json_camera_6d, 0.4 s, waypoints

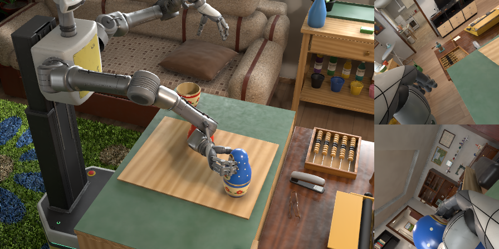R 181 126 1682, 90 11 -43, -42 48 -77, 65, tips 11 6 134, 25 87 136, 7 88 136, -11 92 131. L 111 -408 2141, 0 79 61, -96 -17 23, 104, tips 9 10 133, 25 -112 135, 6 -113 135, -11 -113 131. Base. Camera 1297, -1 -79 -61
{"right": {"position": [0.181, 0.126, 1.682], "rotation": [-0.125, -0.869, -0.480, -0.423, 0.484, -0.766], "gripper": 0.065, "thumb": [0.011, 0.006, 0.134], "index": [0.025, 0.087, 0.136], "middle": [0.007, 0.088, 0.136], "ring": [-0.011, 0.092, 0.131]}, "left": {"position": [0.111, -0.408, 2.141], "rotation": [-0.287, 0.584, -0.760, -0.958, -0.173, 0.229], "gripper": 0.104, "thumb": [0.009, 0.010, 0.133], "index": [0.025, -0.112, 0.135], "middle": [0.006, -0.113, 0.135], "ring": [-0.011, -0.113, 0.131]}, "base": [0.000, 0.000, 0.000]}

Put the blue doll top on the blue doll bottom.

{"right": {"position": [0.181, 0.132, 1.687], "rotation": [-0.125, -0.868, -0.480, -0.423, 0.484, -0.766], "gripper": 0.057, "thumb": [0.011, 0.005, 0.134], "index": [0.024, 0.087, 0.136], "middle": [0.008, 0.088, 0.136], "ring": [-0.011, 0.093, 0.131]}, "left": {"position": [0.111, -0.408, 2.141], "rotation": [-0.287, 0.584, -0.759, -0.958, -0.173, 0.229], "gripper": 0.104, "thumb": [0.009, 0.010, 0.133], "index": [0.025, -0.112, 0.135], "middle": [0.006, -0.113, 0.135], "ring": [-0.011, -0.113, 0.131]}, "base": [0.000, 0.000, 0.000]}
